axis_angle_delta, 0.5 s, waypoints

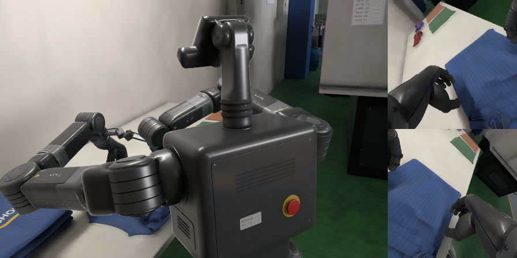R 391 23 892, -7 9 -99, 61 -78 -11, 42, tips 15 19 125, 21 75 125, 4 75 125, -13 76 122, -28 77 109. L 553 146 892, -8 9 -99, -61 78 12, 42, tips 15 -18 124, 21 -75 125, 4 -75 125, -13 -76 122, -28 -78 109. Base. Camera -491 370 1405, 84 -43 -33, -47 -88 -3

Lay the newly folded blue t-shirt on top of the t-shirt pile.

right position: 9.4 -11.5 -2.0; rotation: 0.80 0.60 0.02 5.1; gripper: 4.2; thumb: 0.0 0.1 0.0; index: 0.0 0.0 0.0; middle: 0.0 0.0 0.0; ring: 0.0 0.0 0.0; little: 0.0 0.0 0.0
left position: 8.9 -11.6 -2.1; rotation: 0.79 0.61 -0.01 5.2; gripper: 4.2; thumb: 0.0 0.0 0.0; index: 0.0 0.0 0.0; middle: 0.0 0.0 0.0; ring: 0.0 0.0 0.0; little: 0.0 0.0 0.1
base: 0.0 0.0 0.0
